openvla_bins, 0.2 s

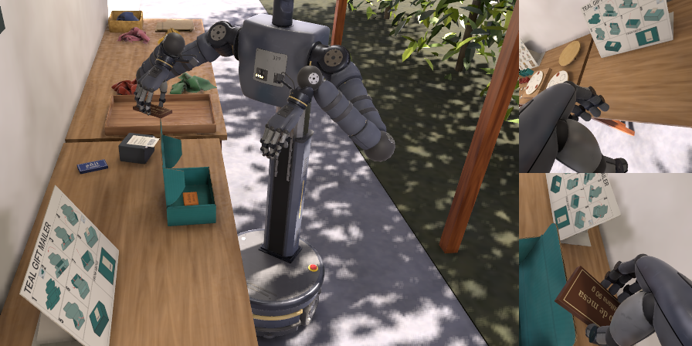R -354 -219 1644, -15 82 55, -51 41 -75, 50, tips 16 14 124, 21 79 125, 4 79 126, -13 74 122, -28 75 109. L 49 -73 1439, -5 85 53, 71 -34 62, 68, tips 15 -5 125, 21 -88 126, 4 -88 126, -13 -89 122, -27 -90 108. Base. Camera 1062, 5 -85 -53

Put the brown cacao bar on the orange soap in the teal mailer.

154 137 116 127 139 133 94 127 129 128 128 128 128 128 128 128 129 128 128 128 128 128 128 128 128 128 128 128 181 128 128 128 128 128 128 128 128 128 128 128 128 128 128 128 128 128 128
